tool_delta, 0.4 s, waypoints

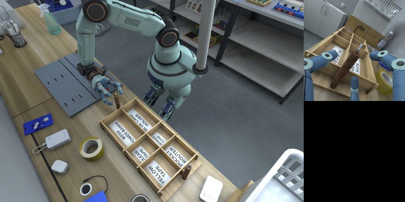R -195 686 584, 67 11 -74, -74 -1 -67, 69, tips 0 -45 146, 36 21 147, -35 21 147. Base. Camera 810, 0 78 63, 100 0 0

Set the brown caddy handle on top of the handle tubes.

R519489436500473499503t500501500i502501500m497501500 B500500500
